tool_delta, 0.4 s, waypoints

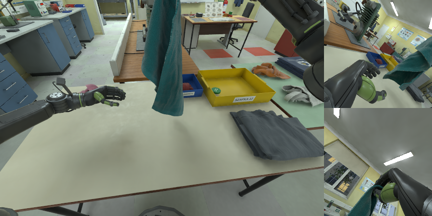R 33 -71 444, -98 20 4, -20 -98 1, 0, tips 17 42 123, 22 56 126, 4 54 123, -13 50 122, -28 53 109. L -186 357 427, 95 25 -20, -21 3 -98, 50, tips 15 -14 124, 21 -79 126, 4 -79 125, -12 -80 122, -28 -82 109. Base. Head 8 44. Camera 529, 0 70 72, 100 0 0

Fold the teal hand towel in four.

R500500500t500512495i499489496m500499500r500500500 L509499532495504500496t501495500i500503500m500501500r500502500l500502500 B500500500 E500500
